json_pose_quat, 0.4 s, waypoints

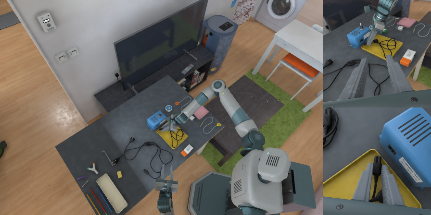R 655 -351 773, 51 9 -86, 18 -98 0, 18. L 549 11 1001, 12 -87 -47, -99 -14 1, 40. Camera 549 361 2287, 10 -51 -85, -97 -24 4
{"right": {"position": [0.655, -0.351, 0.773], "rotation": [0.024, -0.960, -0.086, -0.266], "gripper": 0.018}, "left": {"position": [0.549, 0.011, 1.001], "rotation": [0.340, 0.647, -0.562, 0.386], "gripper": 0.040}}

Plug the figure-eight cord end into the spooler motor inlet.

{"right": {"position": [0.659, -0.345, 0.784], "rotation": [-0.019, -0.961, 0.072, -0.267], "gripper": 0.000}}
